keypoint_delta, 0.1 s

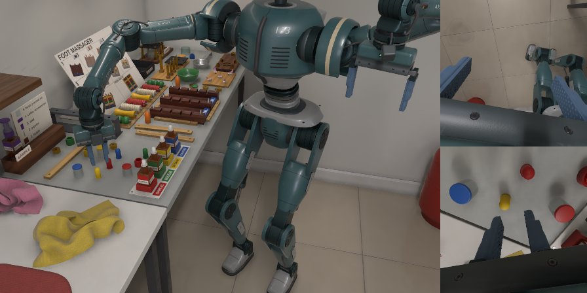R -366 681 996, 0 100 0, 90 0 44, 30. L 357 380 811, 0 100 0, -82 0 57, 110. Base. Camera 753, 0 53 85, 100 -1 0

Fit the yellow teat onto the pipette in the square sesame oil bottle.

R486508505499500500499500500 L500500500 B500500500
